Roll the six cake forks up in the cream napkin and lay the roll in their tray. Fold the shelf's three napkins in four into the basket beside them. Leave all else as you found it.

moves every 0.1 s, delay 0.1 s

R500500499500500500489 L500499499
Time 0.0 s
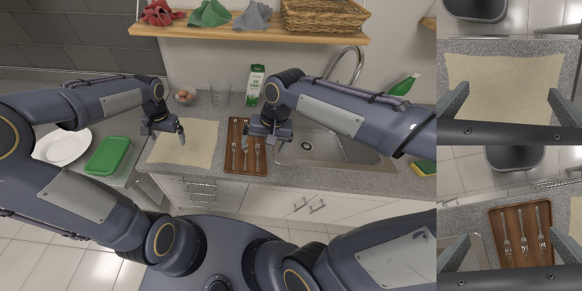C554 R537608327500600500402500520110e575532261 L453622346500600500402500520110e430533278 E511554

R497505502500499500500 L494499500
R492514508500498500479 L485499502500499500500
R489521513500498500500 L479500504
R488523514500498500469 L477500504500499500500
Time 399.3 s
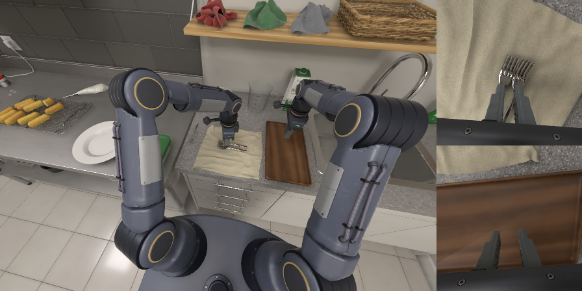C554 R580639369500600500519500598024e568549298 L510648365500600500494500600012e460549320 E511554

L478500510500480500500
L479500510500481500500
L480500510501481500500
L480500509501481500500
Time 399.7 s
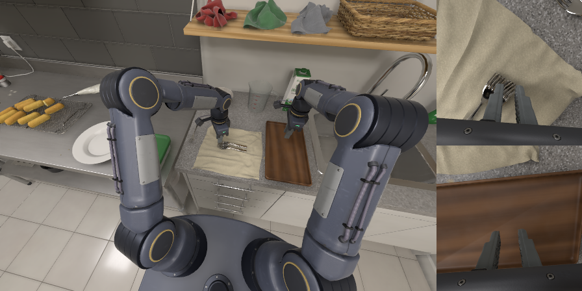C554 R580639369500600500519500598024e568549298 L501649370500600500466500594015e457549320 E511554

L479499509500481500500
L479499510500480500500
L480500510500481500500
L480500509500481500500
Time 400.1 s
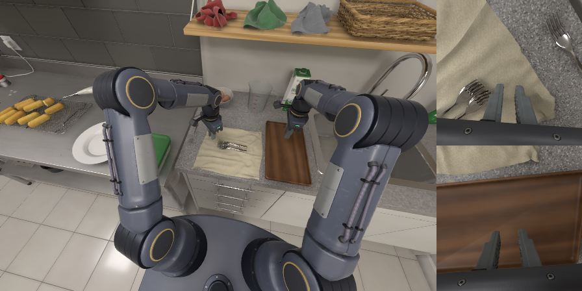C554 R580639369500600500519500598024e568549298 L493649374500600500441500580015e454548319 E511554

L479500509500481500500
L479500509500481500503
L480500509500481500500
L480500509500481500500
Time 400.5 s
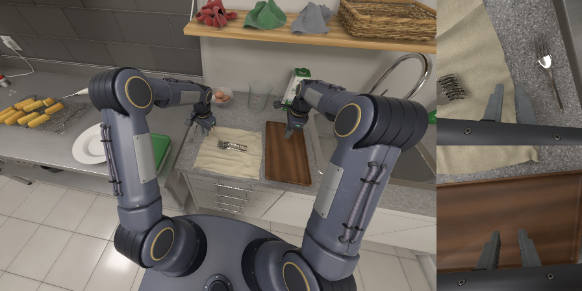C554 R580639369500600500519500598024e568549298 L484649379500600500420500560015e452549320 E511554

L480500509500481500500
L479500510500481500500
L480500509500481500500
L481500509500482501500
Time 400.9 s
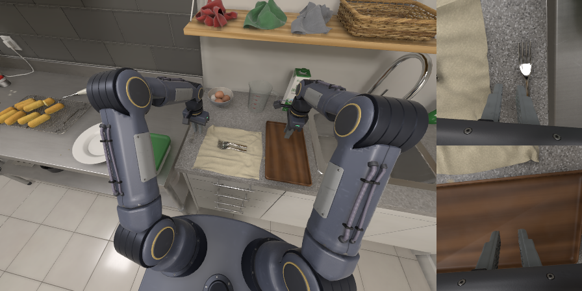C554 R580639369500600500519500598024e568549298 L475649383500600500407501536018e451550320 E511554

L488500505501489501500
L496499501501496500500
hold
L500499499
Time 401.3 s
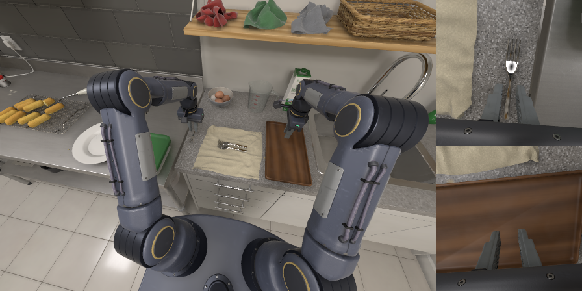C554 R580639369500600500519500598024e569549298 L470650386500600500402500519018e451550321 E511554

L500500499
L500504499
L500508499
L500511499
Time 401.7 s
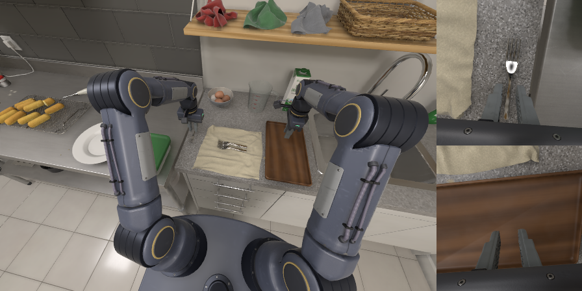C554 R580639369500600500519500598024e568549298 L470651386500600501402500519018e450550321 E511554

L499510499
L499510499
L500509499
L500506499
